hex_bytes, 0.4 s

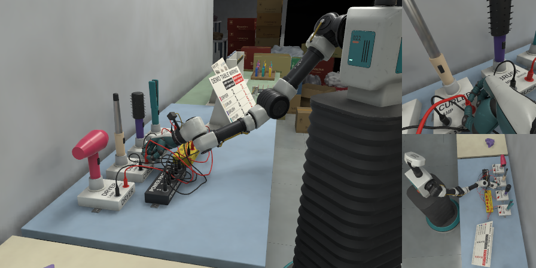R -209 527 1170, -59 66 -47, -62 1 79, 1, tips 17 34 106, 19 57 108, 6 44 64, -10 41 57, -22 41 52. Base. Camera 1379, 0 34 94, 100 0 0

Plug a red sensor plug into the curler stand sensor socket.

76F7E482F800800800FFF80680D7FA8008008008008008007F58167F27FC80C7F5800800800
